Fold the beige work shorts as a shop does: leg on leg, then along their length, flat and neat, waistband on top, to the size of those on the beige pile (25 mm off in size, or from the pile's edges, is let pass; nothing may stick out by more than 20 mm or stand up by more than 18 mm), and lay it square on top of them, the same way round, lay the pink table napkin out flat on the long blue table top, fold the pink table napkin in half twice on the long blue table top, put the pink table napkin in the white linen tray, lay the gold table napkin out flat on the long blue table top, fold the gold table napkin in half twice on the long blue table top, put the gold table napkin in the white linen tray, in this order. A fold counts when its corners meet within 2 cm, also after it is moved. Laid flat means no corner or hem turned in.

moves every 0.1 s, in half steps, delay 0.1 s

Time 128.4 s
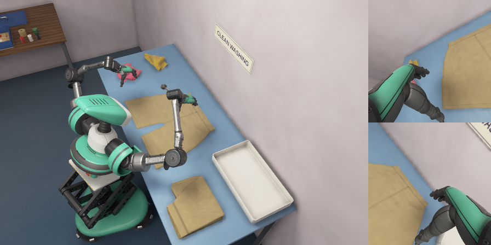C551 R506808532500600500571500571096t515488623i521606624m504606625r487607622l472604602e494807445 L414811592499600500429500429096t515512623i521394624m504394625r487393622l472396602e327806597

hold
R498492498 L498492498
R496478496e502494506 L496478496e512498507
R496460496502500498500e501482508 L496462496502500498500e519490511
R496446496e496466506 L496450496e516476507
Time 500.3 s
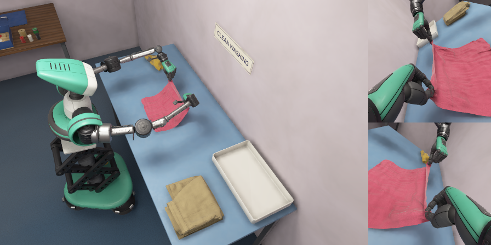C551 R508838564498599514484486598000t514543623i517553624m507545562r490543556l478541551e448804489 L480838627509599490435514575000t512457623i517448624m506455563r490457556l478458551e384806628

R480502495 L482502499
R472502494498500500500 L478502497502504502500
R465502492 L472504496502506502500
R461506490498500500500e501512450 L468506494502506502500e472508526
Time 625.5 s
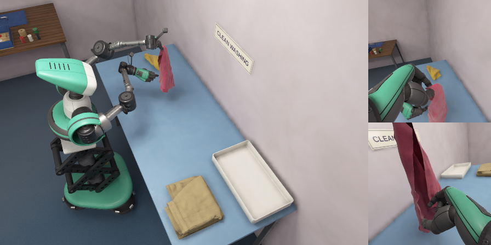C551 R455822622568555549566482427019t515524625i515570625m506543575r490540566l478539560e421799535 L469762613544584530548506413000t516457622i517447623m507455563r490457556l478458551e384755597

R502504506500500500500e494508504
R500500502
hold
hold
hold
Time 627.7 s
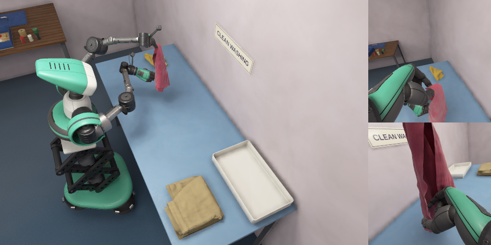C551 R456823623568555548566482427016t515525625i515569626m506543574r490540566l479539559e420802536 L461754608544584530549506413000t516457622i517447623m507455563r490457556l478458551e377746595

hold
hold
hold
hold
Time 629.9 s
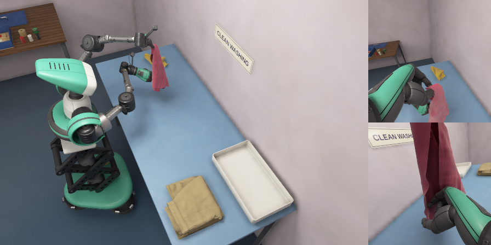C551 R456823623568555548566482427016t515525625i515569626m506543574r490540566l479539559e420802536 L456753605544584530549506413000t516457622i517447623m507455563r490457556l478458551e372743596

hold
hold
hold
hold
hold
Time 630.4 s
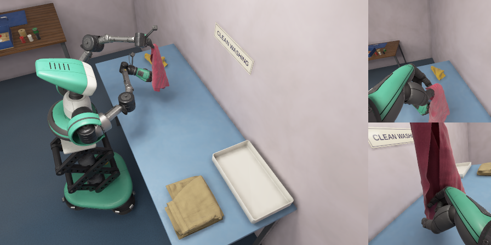C551 R456823623568555548566482427016t515525625i515569626m506543574r490540566l479539559e420802536 L456753605544584530549506413000t516457622i517447623m507455563r490457556l478458551e372743596

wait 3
Rt500503499i500497499
Rt501507498i501492498m500500498r500500499l500500499
Rt500504500i500496500m500501500r500500501l500500501
Rt500506499i500494499m500500499r499500500l500499500
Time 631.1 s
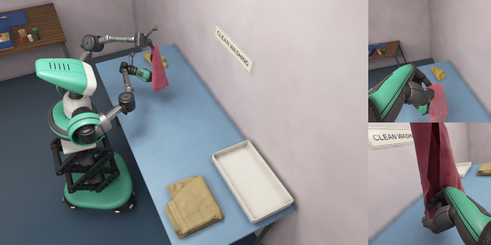C551 R456823623568555548566482427012t515528624i516566625m506543574r490540565l479539559e420802536 L456753605544584530549506413000t516457622i517447623m507455563r490457556l478458551e372743596

Rt501514496i502486496m500500497r500501498l500500498
Rt500499500i499500500m500500501r500501500l500500501
R500500500t500505499i500495499m500501500r500500499l500500499
R504500502t501510497i501491497m500500498r500500497l500501498
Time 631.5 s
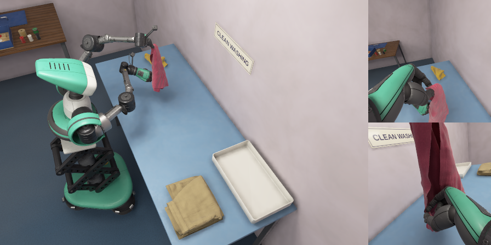C551 R456823623568555548566482427000t516536622i516558624m506543573r490541565l479539559e420802536 L456753605544584530549506413000t516457622i517447623m507455563r490457556l478458551e372743596

R506502504t502522492i504479491r500500497l501500497
R506502504t499493503i499507503m500500502r500500502l500500502
R504500504t499495502i499505502m500500503
Rt501505499i501496499m500501500r500500501l500501500
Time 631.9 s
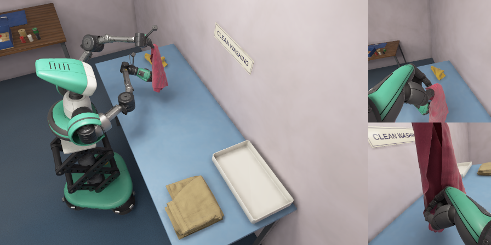C551 R458824624568555548566482427000t515539622i517555624m506543572r490540564l479539558e420802536 L456753605544584530549506413000t516457622i517447623m507455563r490457556l478458551e372743596

Rt501512496i502488496m500500497r500500497
Rt500495502i499505502m500500501r500500501l501500501
Rm500500502r500500502l500500501
hold
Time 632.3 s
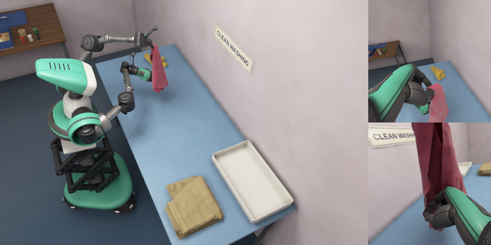C551 R458824624568555548566482427000t515539623i516555624m506544572r490540565l479540559e419802537 L456753605544584530549506413000t516457622i517447623m507455563r490457556l478458551e372743596

Rm500500501l500499501
Rt500499500
hold
hold
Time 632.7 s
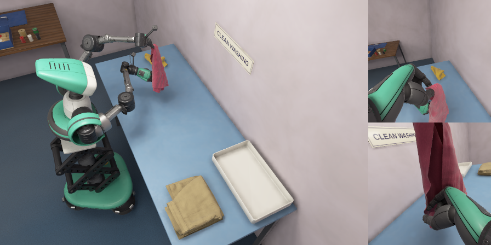C551 R458824624568555548566482427004t515533625i516560626m506544574r490540566l479539560e419802537 L456753605544584530549506413000t516457622i517447623m507455563r490457556l478458551e372743596

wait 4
R498500500502500498500t500499500i500501500
R498500498506500496500t500498500i500503500 L500498500
R498502498510500493500 L502498500
R498504498513502491500t500498500e504518496 L504498502
R498504498515502491500t500498500i499502500e502528496 L504498502
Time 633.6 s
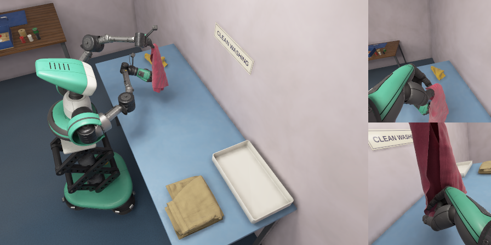C551 R457824624570551550566483426006t515532625i516562626m506544574r490540566l479539560e420802536 L456753605544584530549506413000t516457622i517447623m507455563r490457556l478458551e372743595

R496504498517502489500t500498500i499502500 L504498502
R496504498519502487500t500497500i499503500e500534494 L502496502
R496504496519502487500t500498500i500502500e500540496 L502498502
R496504496519502487500t500496500i500504500e498538494 L504498502
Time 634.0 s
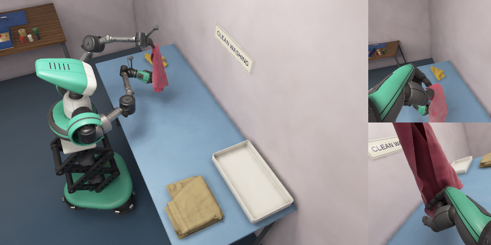C551 R457824624573541554564486424009t515530625i515563626m507544574r490540566l479539560e420808535 L457753606544585530549506413000t516457622i517447623m507455563r490457556l478458551e373743595

R496504498519502487500t500498500i500502500e494534496 L504498502
R496504498519502487500t500496500i500504500e492534497 L504498502
R496504498519502487500t500499500i500502500e490536497 L502498502
R496502500517500489500t500497500i500504500e486540497 L502496502
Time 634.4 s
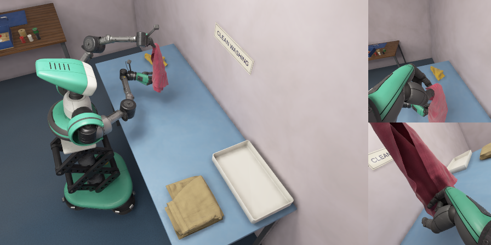C551 R457824623577526558561491422014t515527625i515567626m507544574r490540566l479539560e419816535 L458753606544584530549506413000t516457622i517447623m507455563r490457556l478458551e374744594

R498504498515500491500i500502500e484542497 L504498502
R498504498511502491500t500497500i500503500e484536497
R500502498508502493500
Re492514499 L500498500
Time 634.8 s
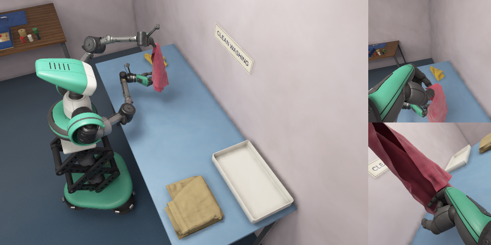C551 R456825623579512559560496420019t515523624i515570626m507544574r490540566l479539560e416824534 L459753607544584530549506413000t516457622i517447623m507455563r490457556l478458551e375744594

hold
hold
hold
hold
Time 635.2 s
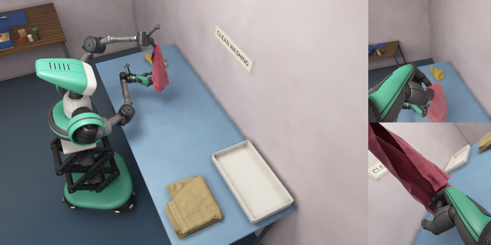C551 R456825623580510559560497420021t515522624i515572626m507544574r490540566l479539560e415826534 L459752607544584530549506413000t516457622i517447623m507455563r490457556l478458551e375744594

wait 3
Rt501502500i500499500
Rt501507499i500494499m500500499r500500499l500501499
Rt500504500i499496500m499500500r500499500
Rt500505499i500495499r500500499
Rt500499500i500501500m500500501r500500501l501500500
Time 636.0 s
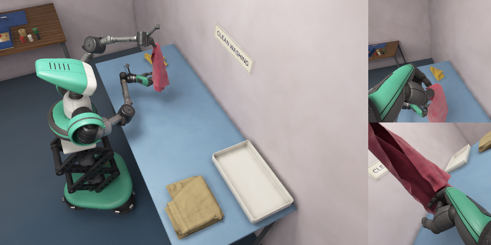C551 R456825623580510559560497420015t515526624i515569625m507544574r490540566l478539559e415826534 L459752607544584530549506413000t516457622i517447623m507455563r490457556l478458551e375744594

Rt500502499i500497499
Rt500498501i500502501
Rt500501500i500499500
Rt501510498i502490498m500500498r500500498l500500499
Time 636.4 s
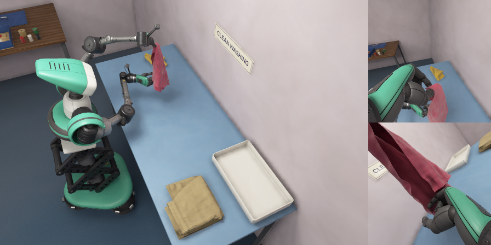C551 R456825623580510559560497420013t515528624i515567625m506544574r490540566l479539559e415826534 L459752607544584530549506413000t516457622i517447623m507455563r490457556l478458551e375744594

Rt500502500i500497500m499500500r500500499l500499500
Rt500506499i500495499m500500499
Rt499495501i498504501m500500501
Rt500501500i500499500
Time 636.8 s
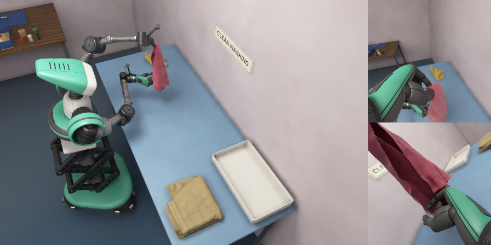C551 R456825623580510559560497420005t516533623i516562624m506544573r490540565l479539559e415826534 L459752607544584530549506413000t516457622i517447623m507455563r490457556l478458551e375744594

Rt499497501i499503501r500500501
Rt500501500i500499500l500501500
Rt501508498i501492498m500500498r500500499l500501499
Rt500502500i500498500m500500501r499500500l500501500
Rt500503499i500497499m499500500
Rt499495501i499504501m500500501r500500501l500500501
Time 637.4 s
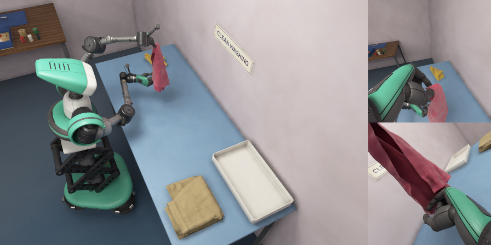C551 R456825623580510559560497420000t516536623i516559624m506543573r490540565l479539559e415826534 L459752607544584530549506413000t516457622i517447623m507455563r490457556l478458551e375744594

Rt500500501i500499500
Rt500508498i501492498m500500498r500501498l500500498
Rt502517494i503483494m500500497r500500497l501500497
Rt500500501i500501501m500500501r500500501l501500500
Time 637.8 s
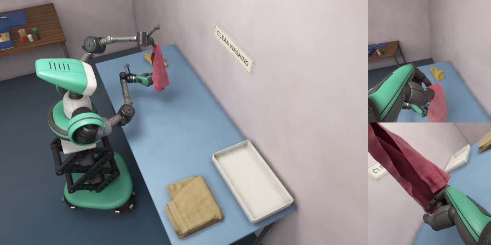C551 R456825623580510559560497420000t515538623i516555623m506543573r490540565l478540558e415826534 L459752607544584530549506413000t516457622i517447623m507455563r490457556l478458551e375744594

Rt500498501i500503501m500500502r500500501
Rt501506498i501495498m500500499r500501499l500500499
Rt501515495i502487495m500500497r500500497
Rt499496502i498506502m500500499r500499500l500499500
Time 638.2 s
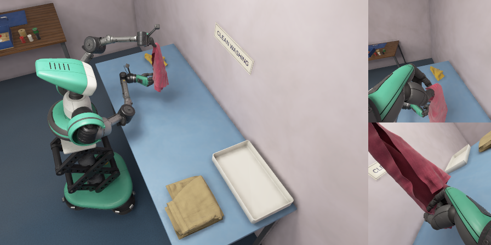C551 R456825623580510559560497420000t516540622i517554623m506544573r490541564l479540558e415826534 L459752607544584530549506413000t516457622i517447623m507455563r490457556l478458551e375744594

Rt500501500i500501500m500500502r500500502l500500502
Rt501512496i502489496m500500499r500501500l501500500
Rt503521491i504480491m500500497r500500497l501500497
Rt502518492i503482492r500500497l501500497
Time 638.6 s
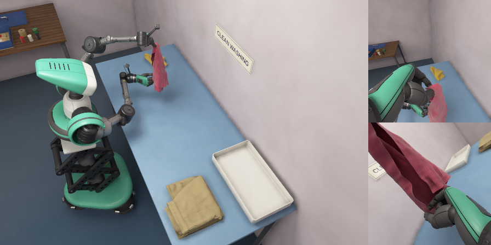C551 R456825623580510559560497420000t516541623i517554624m506544572r490541564l479539558e415826534 L459752607544584530549506413000t516457622i517447623m507455563r490457556l478458551e375744594

Rt502516493i503485493m500500497r500500497l500500498
Rt502522490i504480490m500500497r500500497l500500498
Rt503528486i504474486m500500497l500501498
Rt503528485i505474485m500500497r500500497l501501498
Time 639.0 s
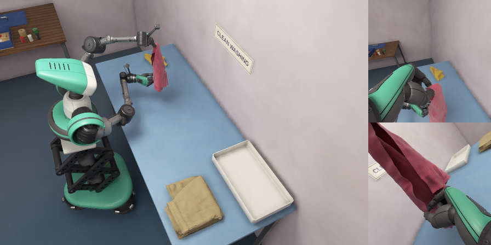C551 R456825623580510559560497420000t516542623i517553623m506544568r490540560l479539555e415826534 L459752607544584530549506413000t516457622i517447623m507455563r490457556l478458551e375744594

Rt503528485m500500497r500501497l500501498
Rt503528485i505474486m500500497l500501498
Rm500501498
Rm500501498r499501499l500501499
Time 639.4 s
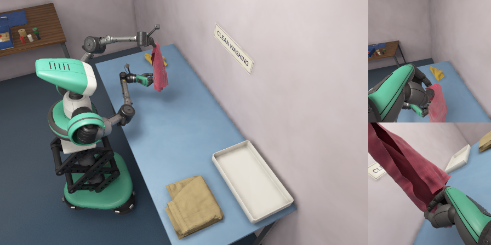C551 R456825623580510559560497420000t516543623i517552623m506544564r490541557l479541552e415826534 L459752607544584530549506413000t516457622i517447623m507455563r490457556l478458551e375744594

Rt503529485i505473485
Rr500501499
Rt503530484r500501499
hold
Ri505473484r500501499
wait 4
R494498494498496500500 L502500502500502500500
R489498485496492502500 L504500504500506500500
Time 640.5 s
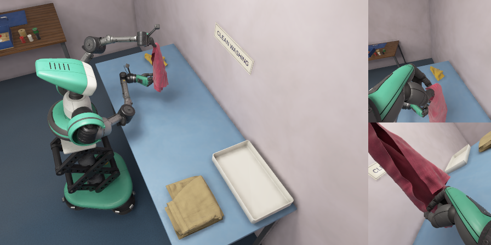C551 R456825623580510560560497420000t516542623i517552624m506545563r490543556l478542551e415826534 L459752607544584530548506413000t516457622i517447623m507455563r490457556l478458551e375744594

R484498473492488505500 L510500505500510500500
R484496465488486507500 L514500507500512500500
R485494457486482507500 L519502511500514500500
R491492450484478507500 L521504515500518500500
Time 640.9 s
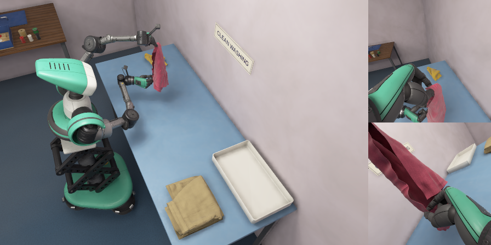C551 R452825617573517566568494427000t516543623i517552624m506545563r490543556l478542551e421829527 L461753608546585527542506409000t516457622i517447623m507455563r490457556l478458551e374744595

R499492448484476507500 L523506517500518500500
R507490451485476509500 L523506517500520500500
R515490457482478507500e534512434 L521506519502522502500
R519490461482478503500 L520506523502524502500
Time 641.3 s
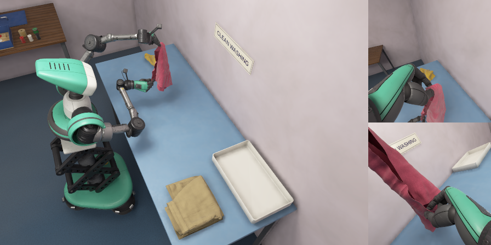C551 R452824608561528574578491438000t516543623i517552624m506545563r490543556l478542551e432831513 L466754611549585521531506405000t516457622i517447623m507455563r490457556l478458551e374745599

R523490460482478501500 L518506527502526504500
R525488460482478501500 L518508527502526504500
R529486458482478501500 L518508529502526504500
R531486456482476501500 L518510531502526504500
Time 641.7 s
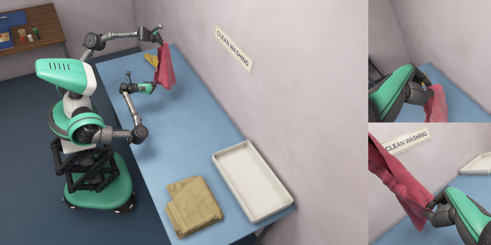C551 R456822599547540579588485455000t516543623i517553624m506545563r490543556l478542551e438832499 L471756617550586512510508401000t515456622i517447623m507455563r490457556l478458551e372746605

R531484456482476501500e527476422 L516510533502526504500t504473486e488508529
R533482456480478501500e523470424 L516512531502526504500e488508527
R533480458480480499500e518470431 L514510525502524504500i506527485
R533478460478482497500e512468437 L511510521502522504500
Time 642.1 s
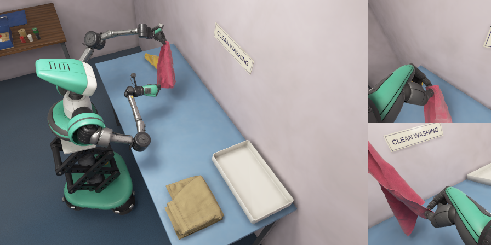C551 R463819590533552579594480473000t515544623i517553624m506545563r490543556l478542551e443827483 L474759623548588504491510401000t515456622i517447624m507455563r490457556l478458551e370748611

R536474462478484495500e510466445 L509510519504522506500
R540472465478486495500e509464453 L507510520506520506500
R544470469478486495500 L507512516506518504500i506528484
R546468471480488495500 L507508516504516504500
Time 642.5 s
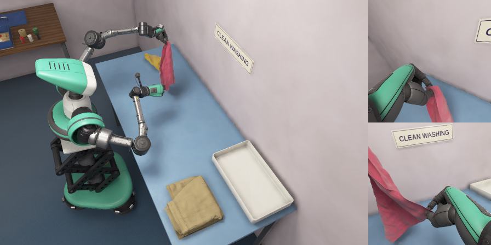C551 R470814582526563573596475488000t515544622i517553624m506545563r490543556l478542551e445820472 L476761627545589500476512404000t514456622i517447624m507455563r490457556l478458551e369750616

R544466473482488495500 L507508514504516504500
R544466475482488493500 L507508512504514504500
R547464477480488493500 L507510512504514504500
R547466479480490495500 L507512512504516504500
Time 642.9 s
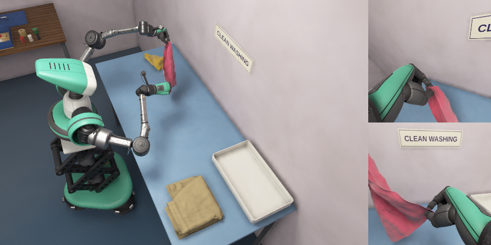C551 R480807576523572565595470500000t515544622i517553624m506545563r490543556l478542551e446814466 L478763629542591498465514408000t514456622i517447624m507455563r490457556l478458551e368752619

R545464483480490495500 L507512510504518504500t505473485
R545462485480488493500 L507512508506518506500
R543460487478488493500 L508514507506516506500
R543460489477492491500 L510516505506516504500
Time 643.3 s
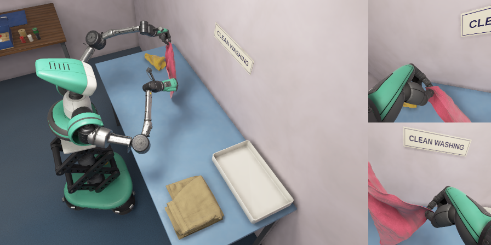C551 R490800572521581555593467513000t515544622i517553624m506545563r490543556l478542551e447807465 L479766631538592497453516413000t514456622i517447624m507455563r490457556l478458551e368755621

R544460491477494491500e505460518 L510518505508516501500
R544462493477496489500e503458520 L508520505508516503500
R544460495477496489500 L508522505508516503500
R544458497477496489500 L508522501508516503500
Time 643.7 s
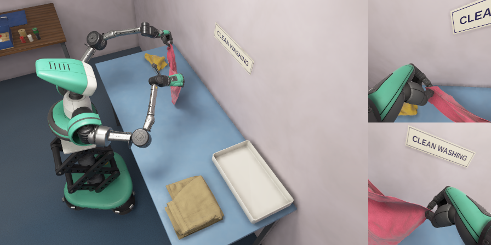C551 R499792570524587542590464523000t514544622i517553624m506545563r490543556l478542551e448799468 L481770632535594497443520421000t513456622i517447624m507455563r490457556l478458551e369757623

R544460499477496489500 L508526501508516503500
R542458501479494489500 L508524503508514503500
R536462504479496491500 L508524503506514502500
R530466506481496491500 L506520502506512502500
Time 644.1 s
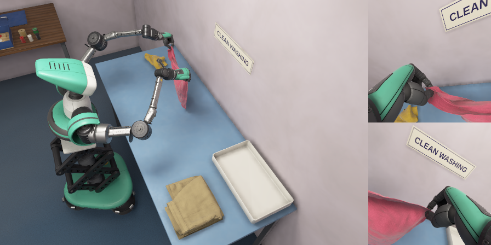C551 R509784569529591529587463532000t514544622i517553624m506545563r490543556l478542551e448791476 L483776633533594499434523429000t513456622i517447624m507455563r490457556l478458551e369759625

R522474507488498493500 L504516502504510502500e498502502
R516482503492498495500 L502510502504506502500
R508490501
hold
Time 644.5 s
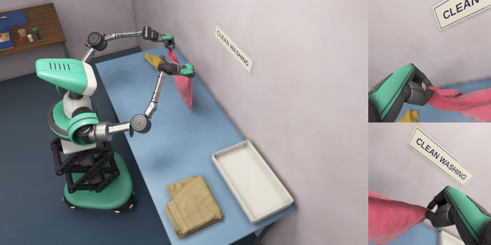C551 R513779570532593521585462537000t514544622i517553624m506545563r490543556l478542551e447786482 L484779634532595500429524434000t513456622i517447624m507455563r490457556l478458551e368760626

hold
hold
hold
hold
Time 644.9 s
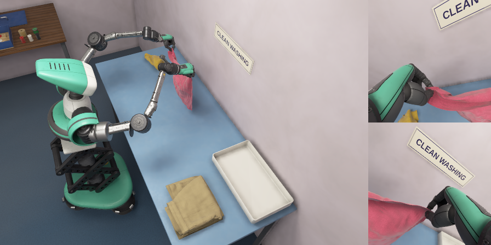C551 R513779570532592521585462537000t514544622i517553624m506545563r490543556l478542551e447786483 L484779634532595500429524434000t513456622i517447624m507455563r490457556l478458551e368760626

hold
hold
hold
hold
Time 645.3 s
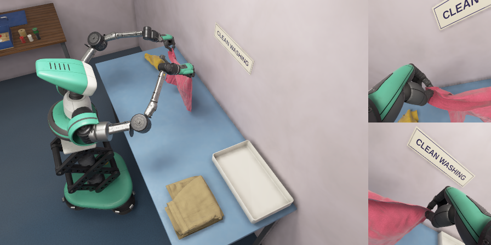C551 R514779570532592521585462537000t514544622i517553624m506545563r490543556l478542551e447786483 L484779634532595500429524434000t513456622i517447624m507455563r490457556l478458551e368760626

hold
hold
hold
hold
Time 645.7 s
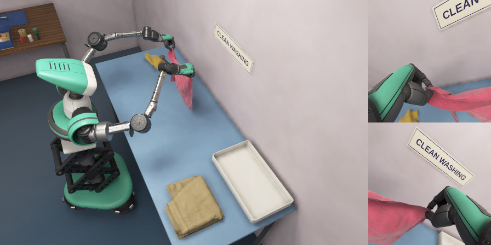C551 R514779570532592521585462537000t514544622i517553624m506545563r490543556l478542551e447786483 L484779634532595500429524434000t513456622i517447624m507455563r490457556l478458551e368760626

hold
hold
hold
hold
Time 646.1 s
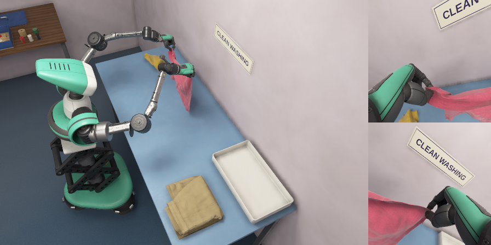C551 R514779570532592521585462537000t514544622i517553624m506545563r490543556l478542551e447786483 L484779634532595500429524434000t513456622i517447624m507455563r490457556l478458551e368760626

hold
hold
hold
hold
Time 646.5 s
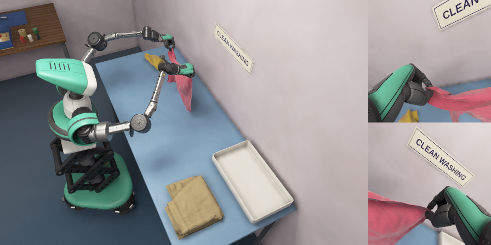C551 R514779570532592521585462537000t514544622i517553624m506545563r490543556l478542551e447786483 L484779634532595500429524434000t513456622i517447624m507455563r490457556l478458551e368760626

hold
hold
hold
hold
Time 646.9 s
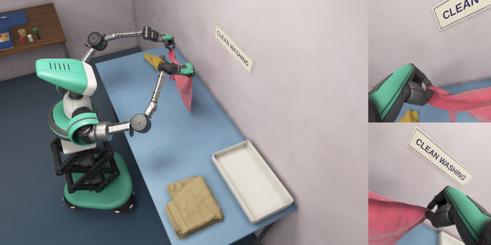C551 R514779570532592521585462537000t514544622i517553624m506545563r490543556l478542551e447786483 L484779634532595500429524434000t513456622i517447624m507455563r490457556l478458551e368760626

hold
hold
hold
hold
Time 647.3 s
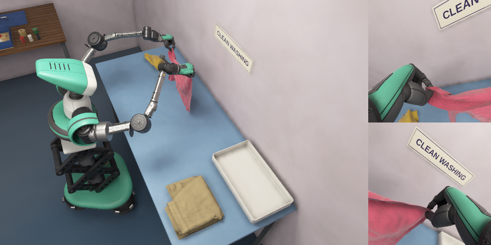C551 R514779570532592521585462537000t514544622i517553624m506545563r490543556l478542551e447786483 L484779634532595500429524434000t513456622i517447624m507455563r490457556l478458551e368760626

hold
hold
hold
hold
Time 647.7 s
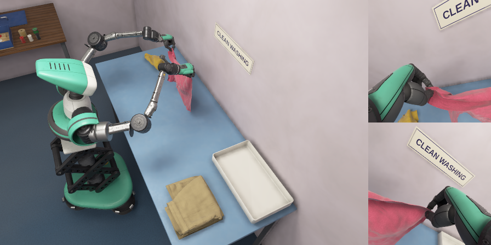C551 R514779570532592521585462537000t514544622i517553624m506545563r490543556l478542551e447786483 L484779634532595500429524434000t513456622i517447624m507455563r490457556l478458551e368760626

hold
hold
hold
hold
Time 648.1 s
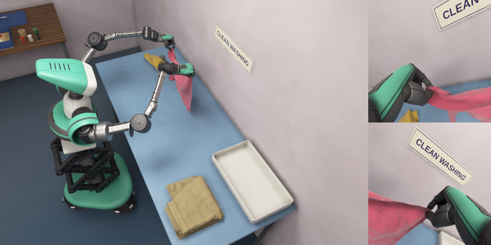C551 R514779570532592521585462537000t514544622i517553624m506545563r490543556l478542551e447786483 L484779634532595500429524434000t513456622i517447624m507455563r490457556l478458551e368760626

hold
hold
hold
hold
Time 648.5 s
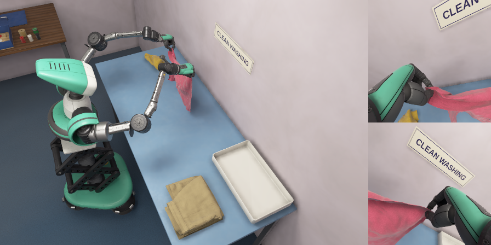C551 R514779570532592521585462537000t514544622i517553624m506545563r490543556l478542551e447786483 L484779634532595500429524434000t513456622i517447624m507455563r490457556l478458551e368760626

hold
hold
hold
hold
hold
